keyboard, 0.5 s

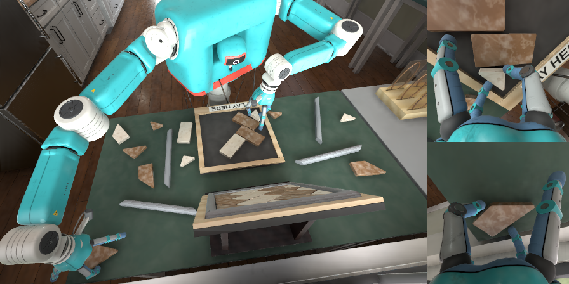R -373 611 60, 0 100 0, 55 0 -83, 60, tips 0 -37 123, 92 0 113, 0 37 123, -96 0 108. L 146 588 572, -24 97 -3, -96 -24 -12, 30, tips 0 21 124, 83 0 118, 0 -22 124, -82 0 118. Base. Camera 629, -4 81 59, 100 5 0

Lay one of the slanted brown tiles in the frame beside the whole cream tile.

R> x27 thumb 0 4 -1 index -5 0 4 middle 0 -6 -2 ring 6 0 5 L> a1 f7 x14 thumb 0 6 2 middle 0 -9 3
